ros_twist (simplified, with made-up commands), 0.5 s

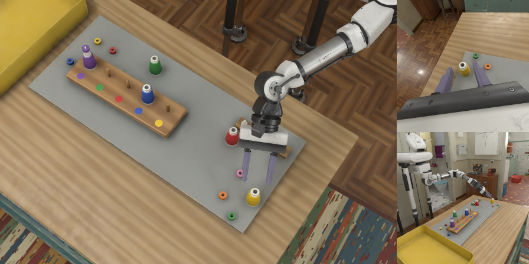R 929 52 97, 78 7 -63, 9 -100 0, 46. Camera 1439 16 1319, -44 -10 -90, -24 97 1

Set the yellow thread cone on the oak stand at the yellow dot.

twist: {linear: {x: 0.041, y: 0.008, z: -0.069}, angular: {x: 0.00, y: 0.00, z: 0.00}}
gripper: {position: 0.046}
